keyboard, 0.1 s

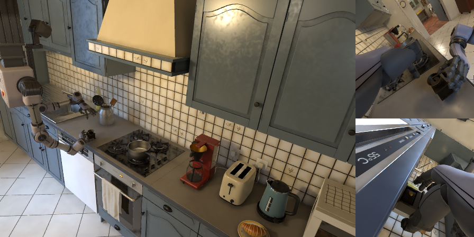R -697 1102 1864, 50 17 85, -86 0 51, 79, tips 15 7 124, 26 105 124, 5 98 125, -16 110 121, -40 104 102. L -748 956 1969, 23 96 -18, -76 29 59, 5, tips 54 -91 67, 22 -67 125, 5 -153 102, -20 -144 98, -44 -122 85. Base. Camera 2036, 4 41 91, 100 -9 0

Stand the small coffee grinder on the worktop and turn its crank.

R> d1 r6 s18 z16 thumb 0 -3 0 middle 0 2 0 ring 0 -1 0
